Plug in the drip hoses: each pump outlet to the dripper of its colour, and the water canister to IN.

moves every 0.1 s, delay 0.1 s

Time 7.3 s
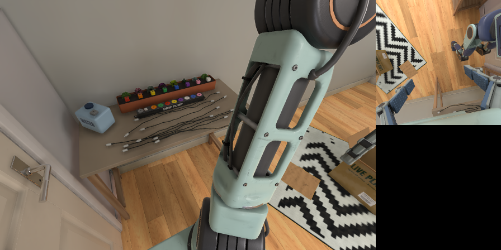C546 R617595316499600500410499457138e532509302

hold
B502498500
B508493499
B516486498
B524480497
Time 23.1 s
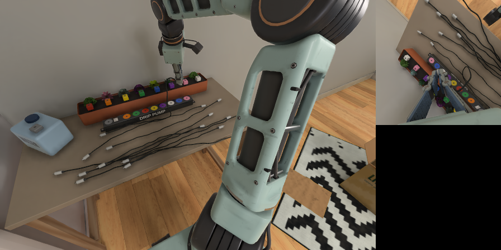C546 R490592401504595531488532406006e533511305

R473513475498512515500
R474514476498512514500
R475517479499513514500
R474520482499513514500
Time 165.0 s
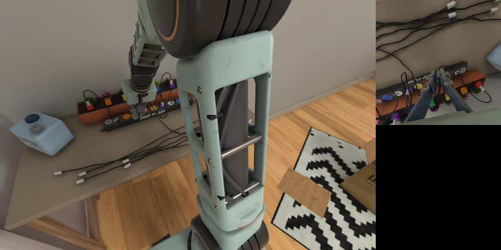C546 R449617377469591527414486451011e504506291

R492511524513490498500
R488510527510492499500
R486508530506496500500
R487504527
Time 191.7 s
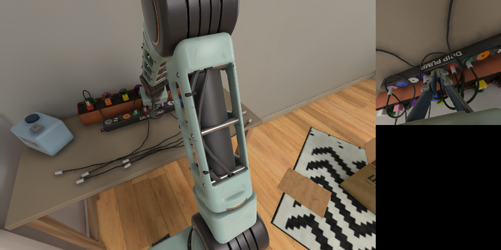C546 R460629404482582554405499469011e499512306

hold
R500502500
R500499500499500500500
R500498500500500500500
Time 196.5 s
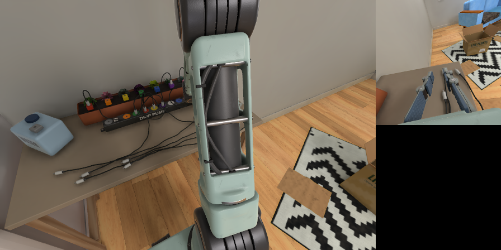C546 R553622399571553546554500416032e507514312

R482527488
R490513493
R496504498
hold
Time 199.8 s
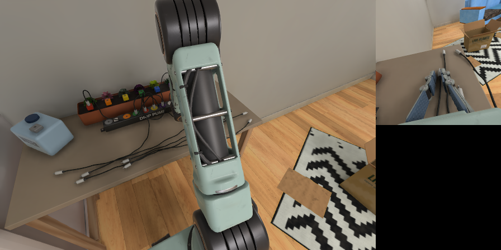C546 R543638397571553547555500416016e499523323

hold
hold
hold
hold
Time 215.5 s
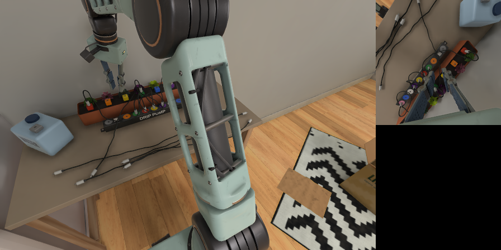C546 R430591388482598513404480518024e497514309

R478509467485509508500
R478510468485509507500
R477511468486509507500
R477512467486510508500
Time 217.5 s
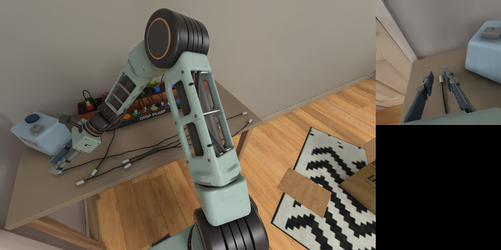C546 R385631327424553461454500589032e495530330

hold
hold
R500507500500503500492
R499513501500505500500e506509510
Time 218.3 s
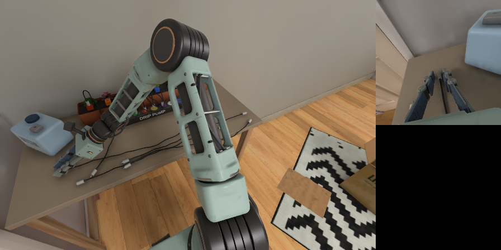C546 R385638327423553465459501591024e496536335

R500502500e500502501
hold
hold
R500500500500500500476
hold
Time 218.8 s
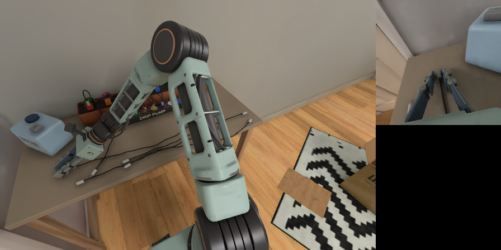C546 R385638327423553465459500591024e496536335

hold
hold
hold
hold
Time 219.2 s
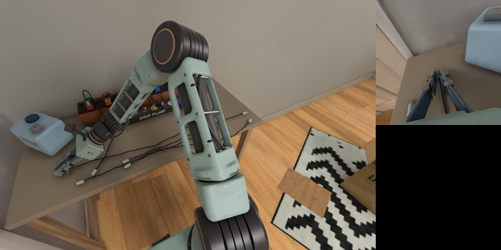C546 R385638327423553465459500591011e496536335

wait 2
R500489500503499500500
R500477500505496499500
R501469500509493498500
R501466502513490497500
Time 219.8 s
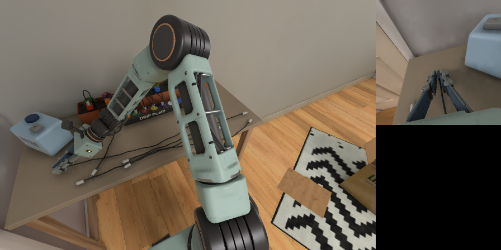C546 R385633327424554465456497590011e496532331

R503465503514489496500
R505465503514488496500
R507465504514488497500
R508466506514489497500
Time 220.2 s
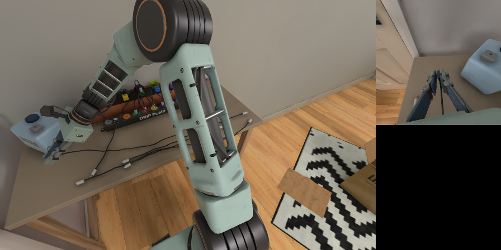C546 R386618328433565465442482579011e494520317

R511468507514489496500
R514469509514489496500
R516472510513489497500
R519475512513489497500
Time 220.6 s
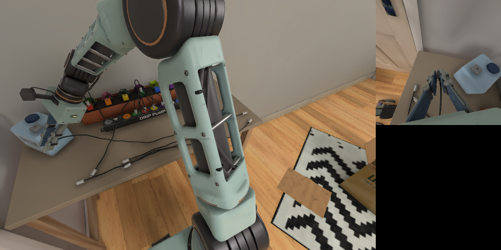C546 R391604331442576470428470563011e496513306

R521479514514489496500
R524482515514488496500
R525486516514488496500
R527491517514489496500
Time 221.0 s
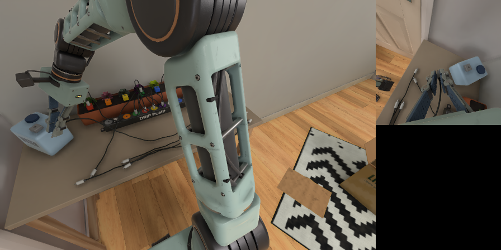C546 R402593338452585478416462539011e501508298

R527495517514489497500
R527499518514489497500
R527502518513489496500
R527504519514489496500
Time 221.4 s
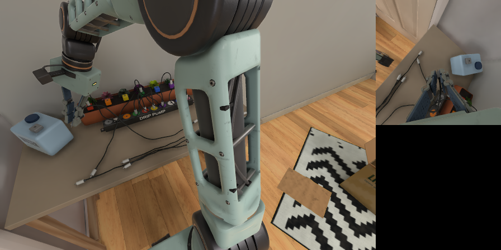C546 R412592345458590488410460519011e504507294

R527507518514489496500
R526509518514489496500
R524512518514489496500
R523515518514489496500
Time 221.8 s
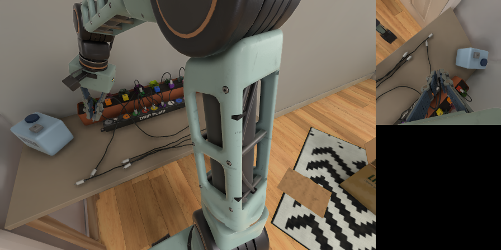C546 R424594353464593500407464495011e507505289

R522517518514489496500
R520518519515489496500
R517520519514489497500
R514523519514489497500
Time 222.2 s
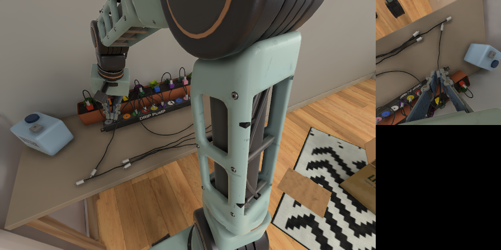C546 R434602361467593515408472472011e509504287

R510525520514489496500
R505525521514489496500
R500523522514489497500
R496523524514489497500
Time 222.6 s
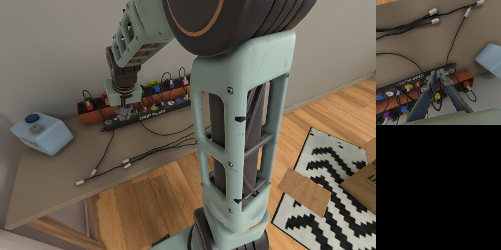C546 R439612370468590529414485452011e508505290

R490519528513491497500
R486516532510493498500
R485510531505496499500
R487505527502499500500
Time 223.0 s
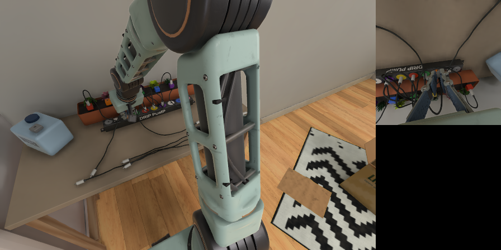C546 R435621382467586540422499438011e503509300

R493502516
hold
R500499500
hold
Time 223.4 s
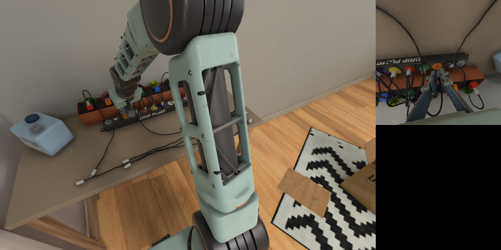C546 R431623390467585541422500437011e500512306

hold
hold
hold
hold
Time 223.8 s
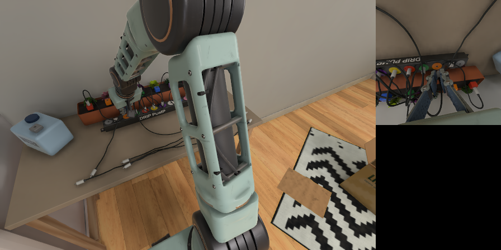C546 R431623390467585541422500437011e500512305

hold
hold
hold
hold
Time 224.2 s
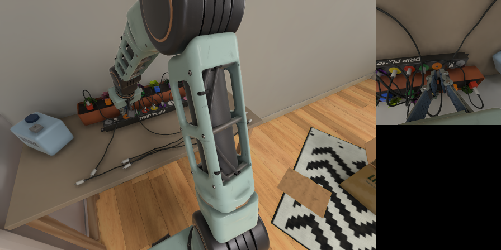C546 R431623390467585541422500437011e500512305

hold
hold
hold
hold
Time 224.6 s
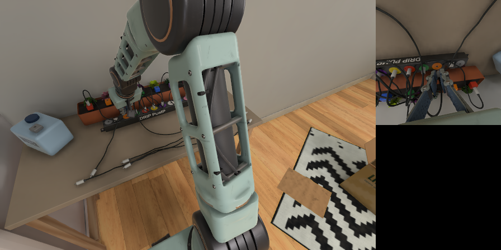C546 R431623390467585541422500437011e500512305

hold
R500506500501500500500
R500510500
R501509500501500500500
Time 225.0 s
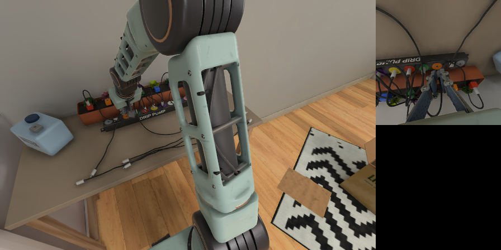C546 R431624390467585542422500437011e500512306

R500505500
R500504500
R500504501
hold
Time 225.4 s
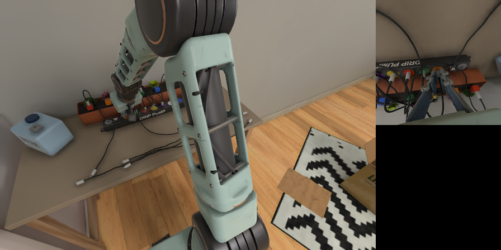C546 R431627390467584542422501437011e499512306

hold
hold
hold
hold
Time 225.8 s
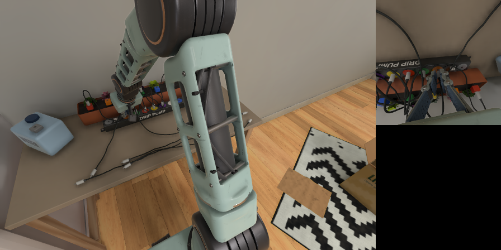C546 R431627390467584543422501437011e498513307

hold
hold
hold
R500503500499504500500
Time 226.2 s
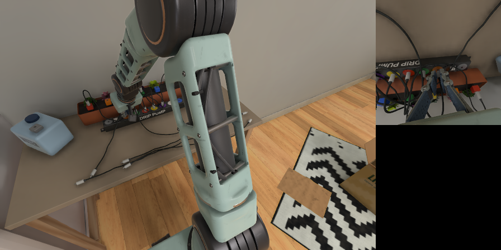C546 R431627390467584543422501437011e498513307

R499504500499508500500
R498505499499511499500
R498507499498513499500
R497509498498515500500
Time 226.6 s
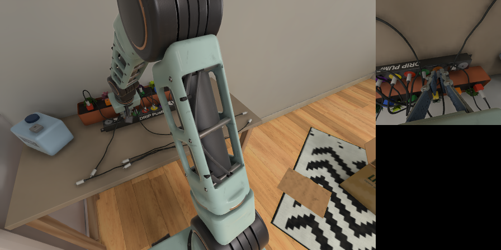C546 R431627390471584546416501445011e493513303

R497511498498517500500
R497511497498518499500
R497510497498518499500
R496509498498518500500
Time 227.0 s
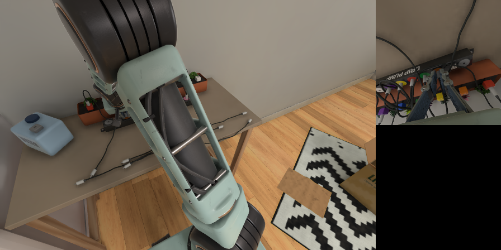C546 R430629390484585551405501468011e480515297

R497510498498516501500
R498509498498503500500
R500509499498488500500
R501509500498482500500
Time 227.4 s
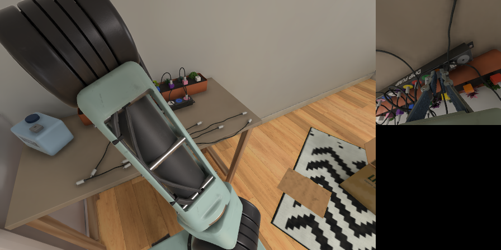C546 R430629390494584553401501486011e473518293

R501508500499483499500
R500507499499489498500
R499507499499495499500
R499507499
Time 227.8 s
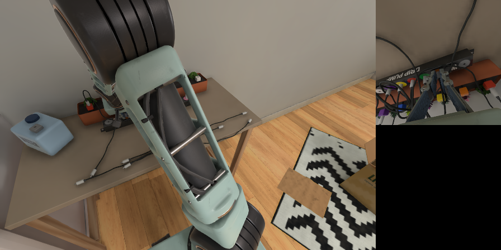C546 R430629390482585550406501465011e482515298

hold
hold
R501509500499492500500
R503510501498484501500
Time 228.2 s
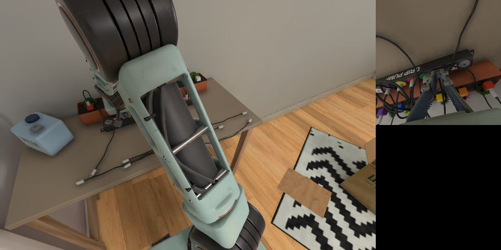C546 R431629390481585550407501464011e482514298

R503510501498481500500
R503510502499481499500
R503510502500481499500
R503510502500483499500
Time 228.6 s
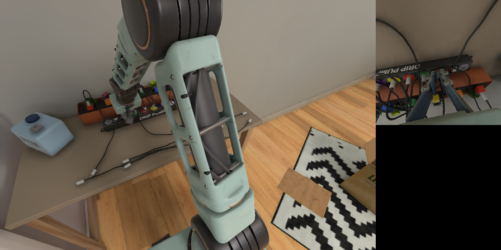C546 R431629390468585542419499441011e496514308

R502510502499489498500
hold
R501509501499499499500
hold
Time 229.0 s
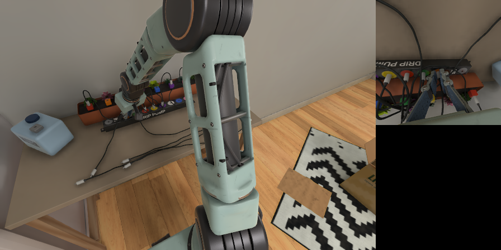C546 R432629391461585537430499428011e505515314

hold
R500504500
R499500500499500500510
R499499500500500500505
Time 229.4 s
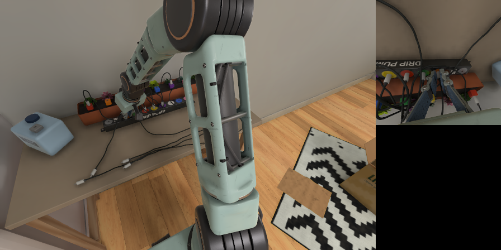C546 R432629390461585536430499428011e506515314

hold
hold
hold
hold
